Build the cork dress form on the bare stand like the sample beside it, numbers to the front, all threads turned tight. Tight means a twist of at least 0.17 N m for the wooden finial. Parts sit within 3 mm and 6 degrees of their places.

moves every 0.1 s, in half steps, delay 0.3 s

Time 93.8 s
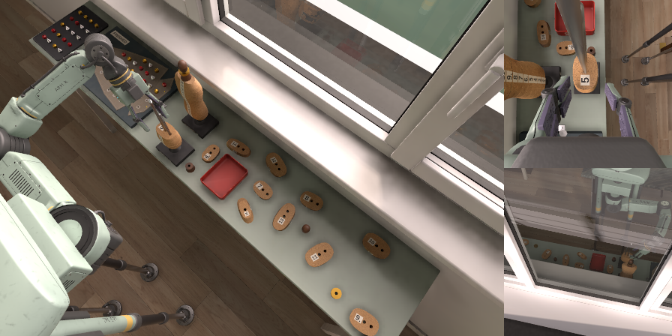C566 R414706384534589470432501426059e330678344

R461500463e470496453
R482500480e484488473
hold
hold
R500500500
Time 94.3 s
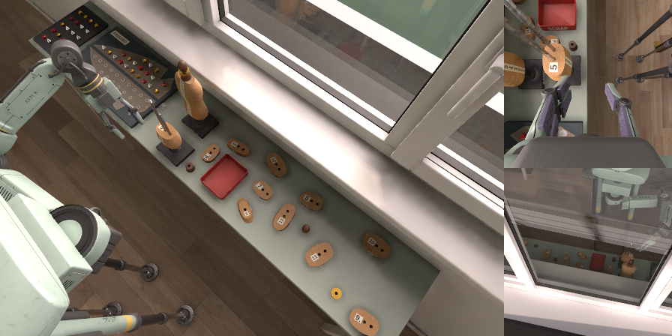C566 R398704375535589471433502426059e319678330

hold
B500497500
B500491500
B501485500
B501479499
B501475499
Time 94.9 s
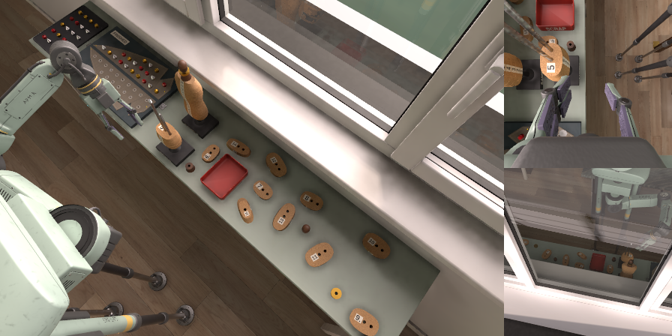C566 R399704374534589470432502426059e320677328

B501470499
R500500500 B502465500
B502462499
B502460499
B501459499
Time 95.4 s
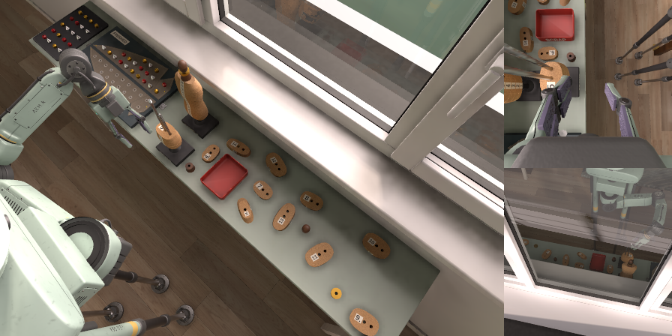C566 R407704366534589470432502427059e328677321

B501458499
B502459499
B502459499
B502462499
B501464499
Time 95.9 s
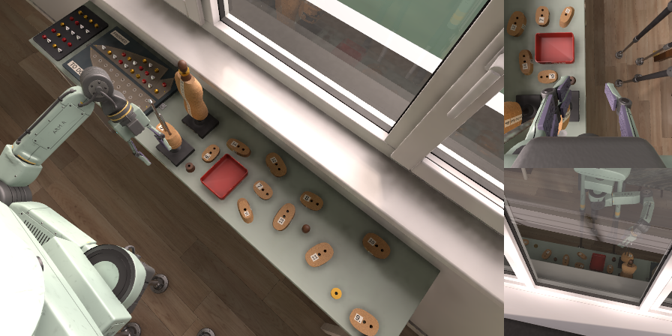C566 R425704350534589470432502427059e347677304

B501468500
B501472500
B501478499
B501483499
B501489500
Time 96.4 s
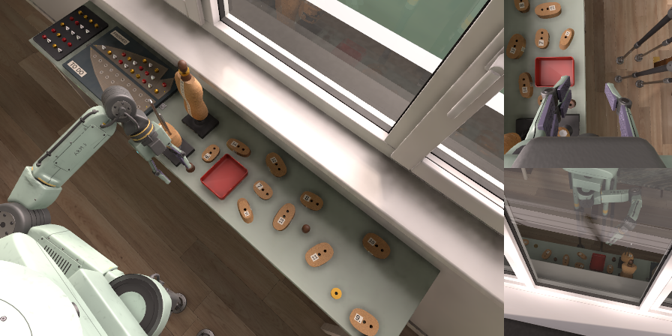C566 R439704337534589470432502427059e359677293

B500494500
hold
hold
hold
hold
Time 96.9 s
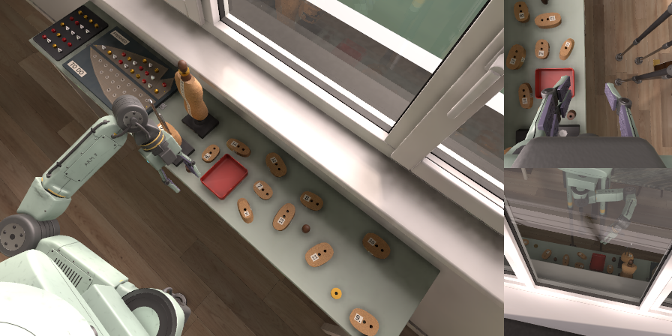C566 R445704332534589470432502427059e365677287

hold
hold
R504504506500486500526
R507508513500470500500
R509514519500456498500e486500475
R510516523500448498500e483492467
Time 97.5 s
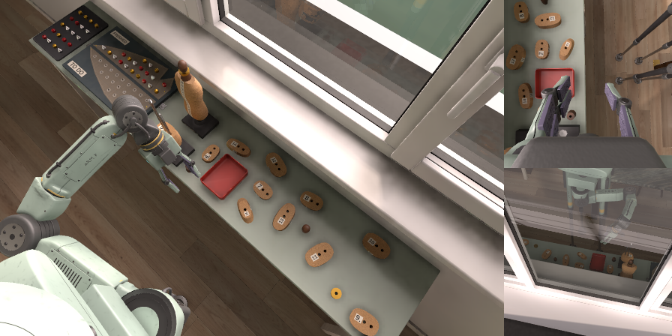C566 R445704332534589470432502426059e365677287

R510516525500444498500
R510516525500442498500
R510518527500442498500e486492469
R510516527502442498500e490478469
R510514525502444498500e492476471
